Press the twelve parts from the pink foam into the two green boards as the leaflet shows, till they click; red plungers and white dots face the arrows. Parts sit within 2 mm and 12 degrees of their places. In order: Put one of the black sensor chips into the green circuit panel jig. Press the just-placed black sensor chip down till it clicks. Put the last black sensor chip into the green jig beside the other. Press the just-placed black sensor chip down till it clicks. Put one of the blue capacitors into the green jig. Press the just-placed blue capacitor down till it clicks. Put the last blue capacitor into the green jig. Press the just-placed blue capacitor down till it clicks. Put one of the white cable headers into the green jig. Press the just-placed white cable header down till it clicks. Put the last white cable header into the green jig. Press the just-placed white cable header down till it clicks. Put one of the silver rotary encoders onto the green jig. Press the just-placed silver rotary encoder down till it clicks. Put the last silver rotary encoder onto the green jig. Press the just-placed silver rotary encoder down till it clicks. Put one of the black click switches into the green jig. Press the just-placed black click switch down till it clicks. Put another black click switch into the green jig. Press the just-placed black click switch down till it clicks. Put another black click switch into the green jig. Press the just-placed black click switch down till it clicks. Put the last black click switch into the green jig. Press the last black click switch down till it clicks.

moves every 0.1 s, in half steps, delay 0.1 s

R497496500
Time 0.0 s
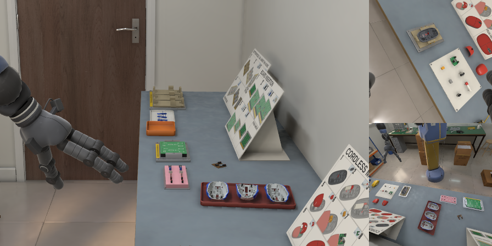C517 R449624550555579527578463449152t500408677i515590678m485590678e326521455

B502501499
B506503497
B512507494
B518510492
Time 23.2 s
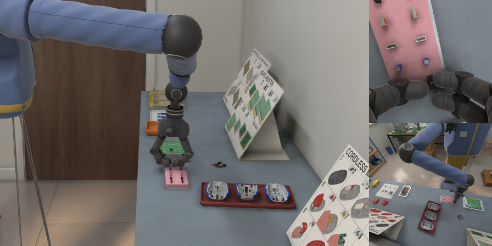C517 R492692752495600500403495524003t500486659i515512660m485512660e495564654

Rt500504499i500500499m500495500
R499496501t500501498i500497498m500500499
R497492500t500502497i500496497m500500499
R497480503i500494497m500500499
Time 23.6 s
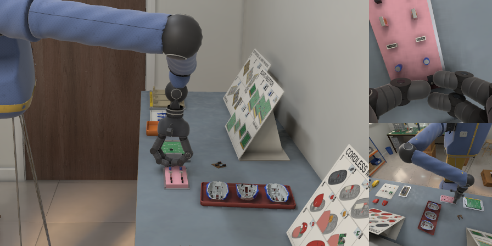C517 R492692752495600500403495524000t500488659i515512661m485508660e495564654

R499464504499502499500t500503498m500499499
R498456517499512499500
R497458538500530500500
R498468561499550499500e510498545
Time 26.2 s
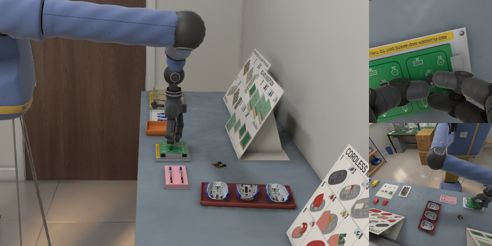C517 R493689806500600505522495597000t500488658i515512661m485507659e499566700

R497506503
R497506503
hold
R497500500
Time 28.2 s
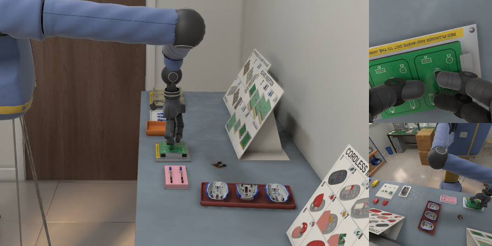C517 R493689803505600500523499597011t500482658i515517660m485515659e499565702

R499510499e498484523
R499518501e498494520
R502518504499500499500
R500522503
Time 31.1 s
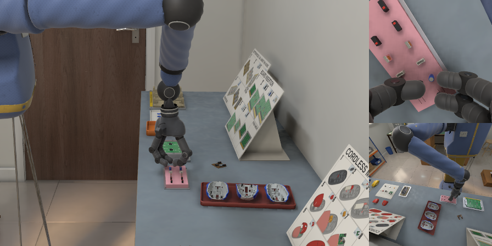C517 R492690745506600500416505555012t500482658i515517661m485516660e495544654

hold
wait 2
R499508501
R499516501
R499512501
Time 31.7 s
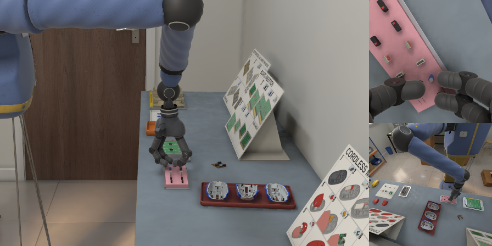C517 R492690745506600500417505555012t500482658i515517661m485516660e495545654

R499504501
hold
R496498502
hold
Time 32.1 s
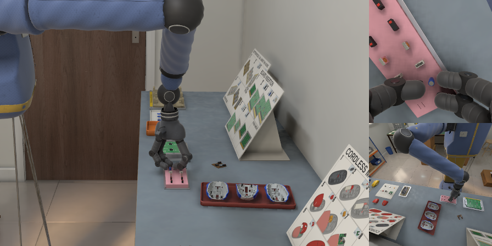C517 R493692745506600500416505555012t500482658i515517661m485516660e495547655

hold
hold
Rt500504500i500494499m500495500
hold
Rt500504500i500495500m500495500
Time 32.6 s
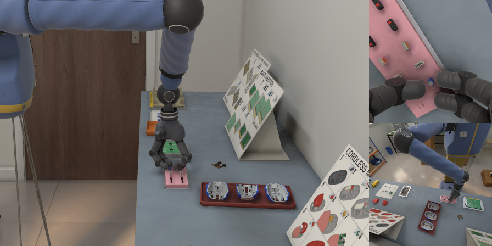C517 R492692745506600501417505555008t500484659i515514660m485514660e495547655

Rt500504500i500495500m500495500
Rt500504500i500495500m500495500
Rt500504500
Rt500500499i500499499m500500499
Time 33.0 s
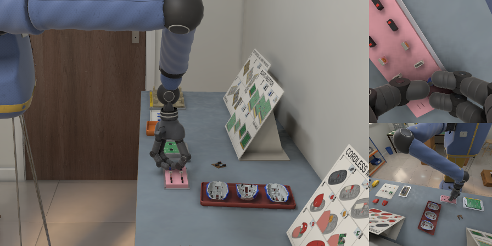C517 R492692745506600501417505555000t500487659i515510661m485508660e495547655

Rt500501498i500497498m500500499
R499496501
R499490501t500503498i500496498m500498499
R499478501500498500500t500503499
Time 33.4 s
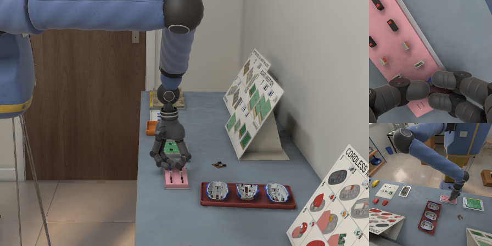C517 R492692745506600500417505555000t500487658i515510661m485508659e495547655

R497464503e497472500
R495456520500488500500i500495498e499466516
R492458550497472500500
R489468580496452502500
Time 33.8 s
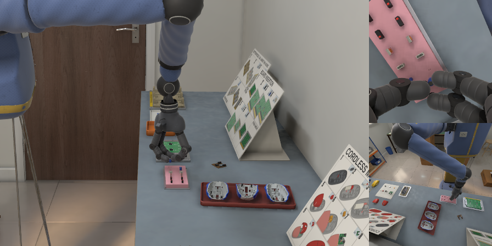C517 R492685748506600501413505549000t500488658i515510661m485506659e495541656

R485478608497434503500e516482604
R483488628496422504500e514484630
R481494642497414503500e508488645
R480498647499410501500e499492646
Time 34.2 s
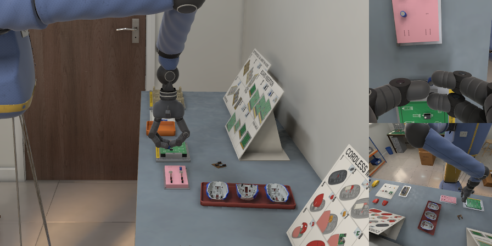C517 R489681773503600500400503498000t500488658i515510661m485506659e498536679

R481498642499412501500e492492639
R482506630500420503500e486496628
R484514613501432501500
R488520581501450501500
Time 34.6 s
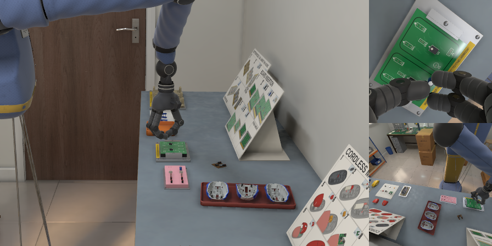C517 R485682803500600500421500439000t500488658i515510661m485506659e496534711

R492526547501470501500
R497524521503486500500
R499516507
R499508501501500499500
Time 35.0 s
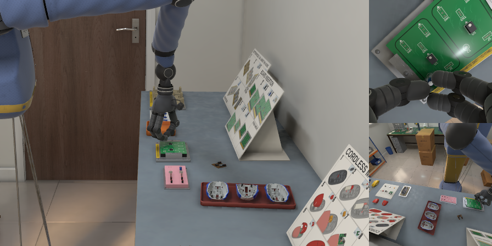C517 R484688812499600500435500424000t500488658i515510661m485506659e494537724

hold
hold
hold
hold
Rt500502499i500495496
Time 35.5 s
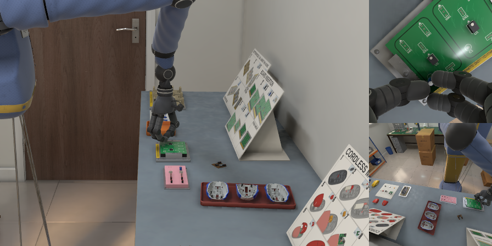C517 R484688812500600501435501424000t500488658i515510661m485506659e494538724

hold
hold
R499500501504500498500
R500502500508500497500
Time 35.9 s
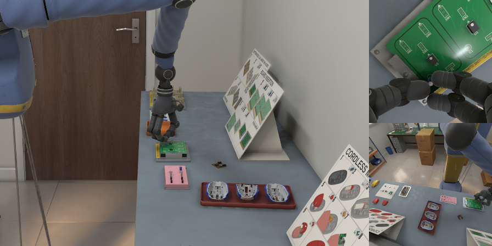C517 R484689812500600501435501424000t500488658i515510661m485506659e494538724

R500502500507500498500
R499504499
hold
R497502503
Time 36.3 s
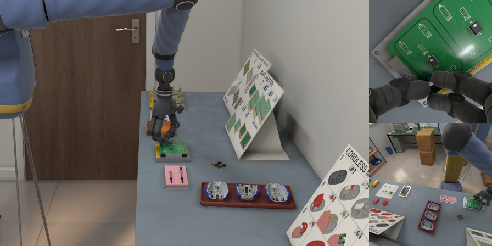C517 R484690812501600505435504424000t500488658i515510661m485506659e495539721

hold
R497500500
hold
R499500501
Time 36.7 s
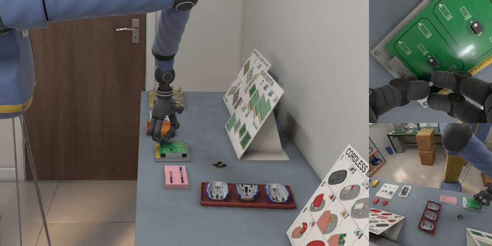C517 R484690812501600505435505424000t500488658i515510660m485506659e495539720

hold
hold
hold
R497500500500496500500t500501500i500497499
R497498500500494500500t500499500i500499500
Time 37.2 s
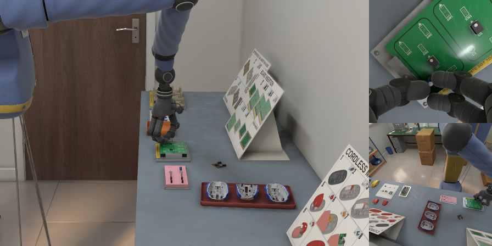C517 R485690812501600505435505424000t500488658i515510660m485506659e495539721

R499494501500498500500t500498500i500502500m500502500
R497490503500504500500t500497500i500503500m500503500
R499484504t500496500i500505500m500505500
R499480507497502500500t500496500i500505500m500508501
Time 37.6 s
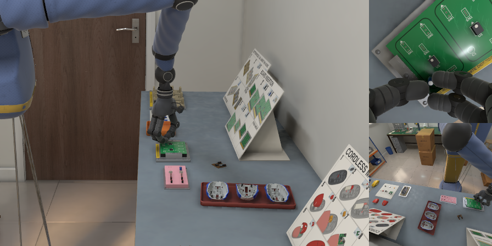C517 R484689812501600505436505423001t500486658i515512660m485508658e495539720

R502486515494500500500
R504496522492500500500m500505501
R505502521
R501506514494500500500
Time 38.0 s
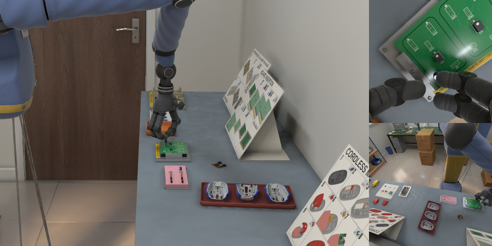C517 R485687815500600502435502424011t500482658i515516660m485515659e494537725

R499512504e495506520
R494516500
R494518497
R494520497
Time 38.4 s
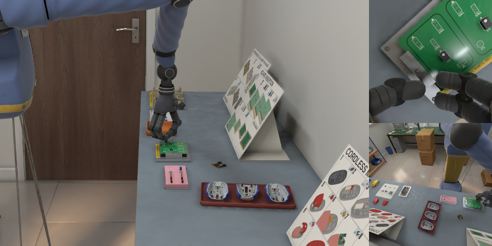C517 R485689816500600499435499424011t500482658i515515658m485516660e493538729

R497518500i500503504
Ri500504506
Ri500505508
Ri500506509
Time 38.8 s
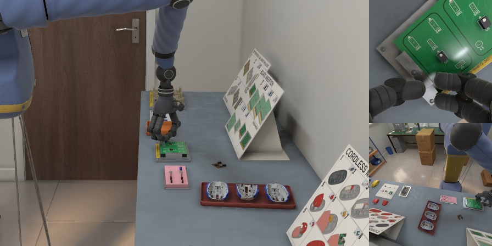C517 R485690816500600499435499424010t500482658i515514655m485516660e493539730

R497512503i500506510
R500500506i500507511
R503490506i500508511
R502480504
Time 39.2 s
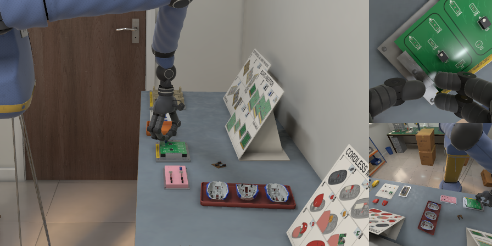C517 R485689816500600498435499424011t500482658i515515658m485516660e492538730

R500472494503504500500i500506505
R502468474503514500500i500503501
R506470452501526499500i500497495
R515478424501540499500i500495494
